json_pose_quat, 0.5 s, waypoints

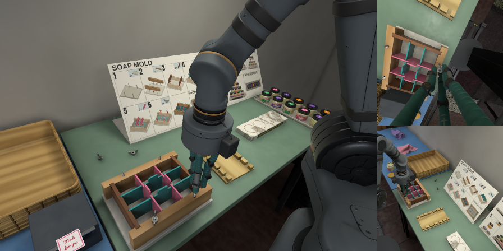R 359 -43 121, 0 0 -100, -58 -82 0, 15. Base. Camera 163 255 539, 52 -64 -57, -74 -67 8
{"arm": {"position": [0.359, -0.043, 0.121], "rotation": [0.002, -0.953, 0.303, 0.001], "gripper": 0.015}, "base": [0.000, 0.000, 0.000]}

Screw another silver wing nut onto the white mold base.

{"arm": {"position": [0.362, -0.042, 0.105], "gripper": 0.000}}
